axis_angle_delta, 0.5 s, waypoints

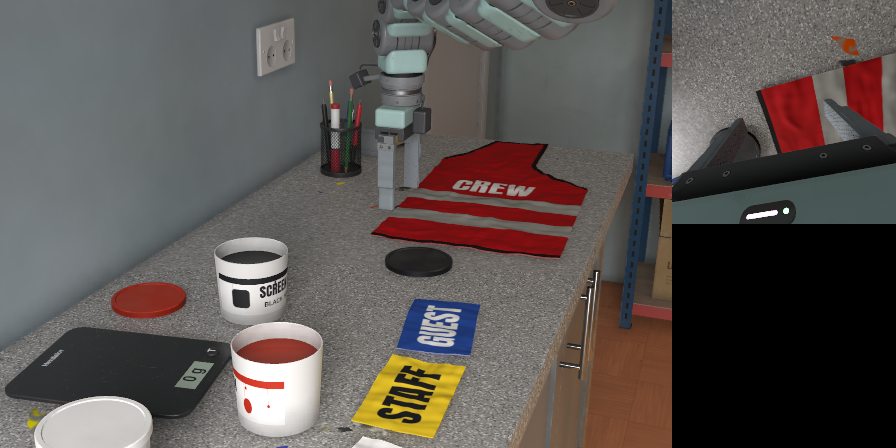R 445 -483 72, 0 0 -100, 0 -100 0, 110. Base. Camera -15 883 539, 36 -87 -34, -92 -38 0

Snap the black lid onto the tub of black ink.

position: -7.1 11.7 -2.7
